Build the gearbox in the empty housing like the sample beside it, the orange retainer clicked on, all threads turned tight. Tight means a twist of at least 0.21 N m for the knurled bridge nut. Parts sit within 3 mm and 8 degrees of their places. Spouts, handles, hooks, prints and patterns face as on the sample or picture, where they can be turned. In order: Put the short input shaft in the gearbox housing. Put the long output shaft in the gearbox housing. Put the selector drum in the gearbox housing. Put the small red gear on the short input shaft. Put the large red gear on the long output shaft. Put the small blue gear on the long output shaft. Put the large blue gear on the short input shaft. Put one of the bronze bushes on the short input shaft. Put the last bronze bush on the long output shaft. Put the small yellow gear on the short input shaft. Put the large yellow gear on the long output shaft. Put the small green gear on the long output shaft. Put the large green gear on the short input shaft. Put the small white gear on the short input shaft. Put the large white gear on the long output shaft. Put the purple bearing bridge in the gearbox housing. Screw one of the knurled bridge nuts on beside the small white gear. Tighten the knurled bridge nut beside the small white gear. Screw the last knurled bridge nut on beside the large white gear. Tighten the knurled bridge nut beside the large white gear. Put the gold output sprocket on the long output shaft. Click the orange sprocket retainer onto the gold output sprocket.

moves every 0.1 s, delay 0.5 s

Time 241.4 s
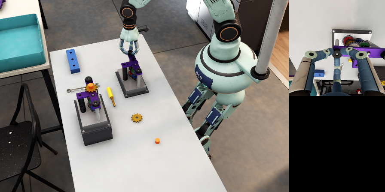C548 R482750549500600500457500410022t500481645i517509646m484510646e547629542

R500500501500539500500i483492491m516489491
R500500500500539500500
R500500500500541500500
R500500500500540500500
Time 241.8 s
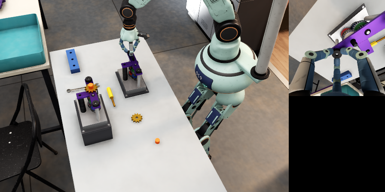C548 R482750549500600500415500448022t500481645i517509646m484510646e547629542

R500500500500540500500
R500500500500540500500
R500500500500540500500i481495491m514486491
R500500500500538500500
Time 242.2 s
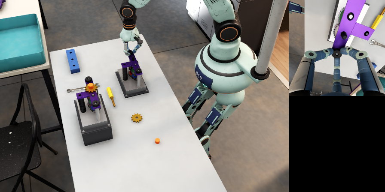C548 R482750549500600500401500512022t500481645i517509646m484510646e547629542

R500500500500528500500i479499491m511483491
R499500500500519500500
R500500500500493500500i478501491m509481492
hold
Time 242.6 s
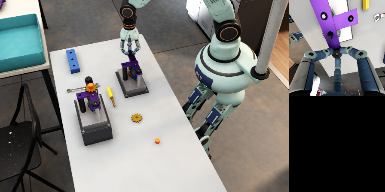C548 R482750549500600500420500560022t500481645i519506646m486512646e547629542

hold
Ri480500491m511481490
hold
Rt500507497i490498496m508491495
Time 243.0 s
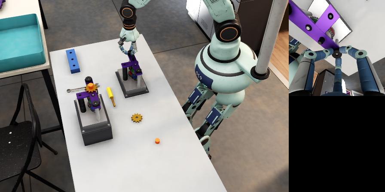C548 R482750549500600500445500584022t500481645i518505645m487513646e547629542

R501498501t500501500i499500500m501499500
R501498501500490500500t500498500i502501500m499501500
R500498500500470500500t500496500i503502500m496502500
R500499500500454500500
R500500500500448500500
R500500500500447500500i501502500m497501500
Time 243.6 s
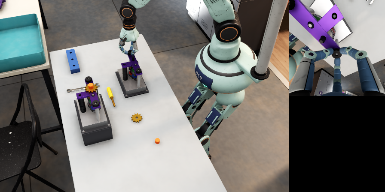C548 R482750549500600500436500577022t500481646i518507646m485512646e547629542

R500500500500446500500t500499500i501503500m497500500
R500500500500447500500t500503501i496501501m503496501
R500501500500448500500m503496501
R500501500500458500500m504497500
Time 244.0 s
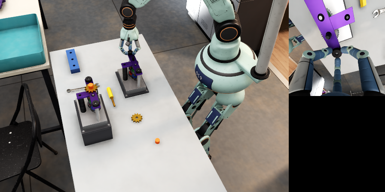C548 R482750549500600500407500538030t500477646i521509646m482513646e547629542

R500501500500477500500t500505500i495498500m505496499
Rt500505500i499499499m502499499
Rt500501499i498499499
Rt500507497i490493495m510495495
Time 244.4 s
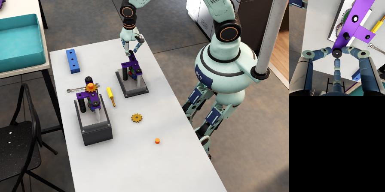C548 R482750549500600500409500460030t500477646i520511646m480512647e547629542

Rt500513493i481488490m519489490
Rt500519490i475485484m526486484
R500500500500504500500
R500499500500512500500m524487485
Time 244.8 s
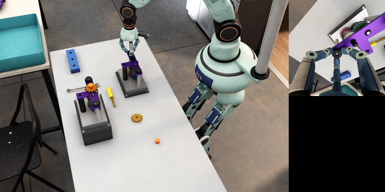C548 R482750549500600500425500434025t500480647i518511647m482510647e547629542

R500499500500518500500
R500499500500519500500m523485485
R500499500500519500500
R501499499500517500500i473491485m520483486
R501499499500513500500m518482486
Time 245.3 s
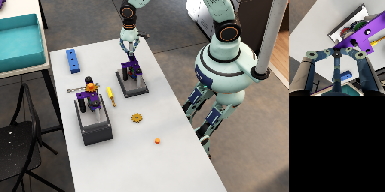C548 R482750549500600500419500441021t500482646i517509646m485510646e547629542

R500499499500509500500i471494484m517480486
R500499499500506500500i470495485m516478486
R500499499500505500500
R500499500500505500500i470497485m516476486
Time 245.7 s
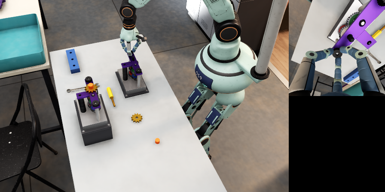C548 R482750550500600500407500464022t500482646i520505646m488513646e547629542

R500499500500505500500
R500499500500505500500i470499485m516475485
R500499501500505500500m516474484
R500500501500505500500
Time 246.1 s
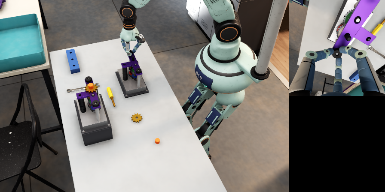C548 R482750549500600500404500473021t500482646i518505646m487514646e547629542

R500500501500505500500t501518491i469501485m515472484
R500500500500499500500
hold
Rt501518490i470502485m515471483
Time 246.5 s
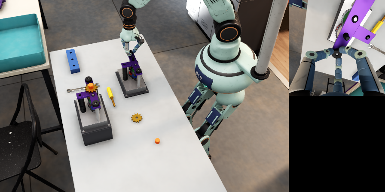C548 R482750549500600500402500480021t500482646i518505646m487514646e547629542

R500500501
hold
Rt501513494i479496490m516482489
Rt500503499i493499498m507500498
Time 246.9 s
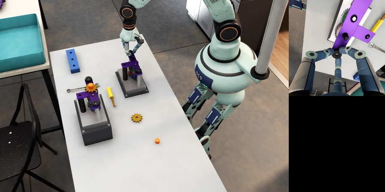C548 R482750549500600500402500480021t500482646i517506646m486513646e547629542

Rt500498500i501500500m502506500
Rt500496500i502503500m500507500
Rt500494500i504504500m497506500
Rt500493501i504506500m496505500
